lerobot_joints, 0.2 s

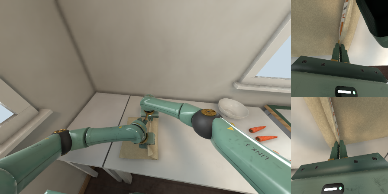R joints 76 -10 -102 44 94 -82 -97, 545 30 80, 18 -9 -98, -2 100 -9, 4. L joints 47 26 -77 110 64 -92 107, 381 30 79, 21 -24 -95, 0 -97 24, 4. Torso joints 370. Base. Head 8 42. Camera 138 12 659, 74 10 -67, 14 -99 0
{"right_j1.pos": 75.6, "right_j2.pos": -9.5, "right_j3.pos": -102.4, "right_j4.pos": 44.0, "right_j5.pos": 93.6, "right_j6.pos": -81.7, "right_j7.pos": -97.2, "right_grip.pos": 4, "left_j1.pos": 46.8, "left_j2.pos": 26.4, "left_j3.pos": -77.4, "left_j4.pos": 109.8, "left_j5.pos": 64.3, "left_j6.pos": -92.1, "left_j7.pos": 106.9, "left_grip.pos": 4, "t1.pos": 370.4, "forward.pos": 0.0, "left.pos": 0.0, "turn_left.pos": 0.0, "pan.pos": 7.9, "tilt.pos": 42.0}

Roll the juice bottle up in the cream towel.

{"right_j1.pos": 75.2, "right_j2.pos": -10.6, "right_j3.pos": -102.5, "right_j4.pos": 42.5, "right_j5.pos": 93.0, "right_j6.pos": -81.1, "right_j7.pos": -97.6, "right_grip.pos": 0, "left_j1.pos": 46.2, "left_j2.pos": 27.4, "left_j3.pos": -77.2, "left_j4.pos": 109.9, "left_j5.pos": 63.5, "left_j6.pos": -90.4, "left_j7.pos": 105.6, "left_grip.pos": 0, "t1.pos": 370.4, "forward.pos": 0.2, "left.pos": 0.0, "turn_left.pos": 0.0, "pan.pos": 8.0, "tilt.pos": 41.9}
